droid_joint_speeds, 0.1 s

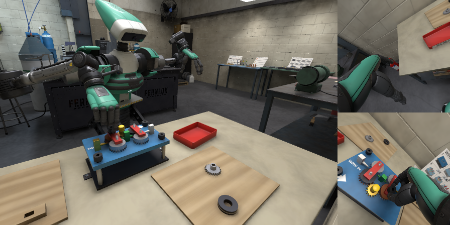R joints 139 106 -117 132 67 -78 40, 411 -392 137, -1 -1 -100, 98 -21 -1, 8, tips 15 31 124, 15 63 126, 7 45 63, -10 43 56, -22 42 51. L joints 89 78 -44 139 84 -97 57, 379 228 252, 1 0 -100, -100 0 -1, 96, tips 15 12 123, 21 -106 124, 4 -106 125, -13 -107 122, -28 -104 102. Torso joints 230. Base. Camera 828 -694 383, -50 78 -36, 83 55 3

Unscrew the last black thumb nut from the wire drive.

[0.25, 0.00, -0.17, -0.69, 1.49, 0.24, -2.74, 1.00, 0.000, 0.000, 0.000, 0.000, 0.000, 0.000, 0.000, 0.000, 0.000, 0.000, 0.000, 0.000, 0.000, 0.000, 0.000, 0.00, -0.01, 0.00, 0.00, 0.00, -0.01, 0.00, 0.00, 0.000, 0.000, 0.000, 0.000, 0.000, 0.000, 0.000, 0.000, 0.000, 0.000, 0.000, 0.000, 0.000, 0.000, 0.000, -0.001, 0.000, 0.000, 0.00]
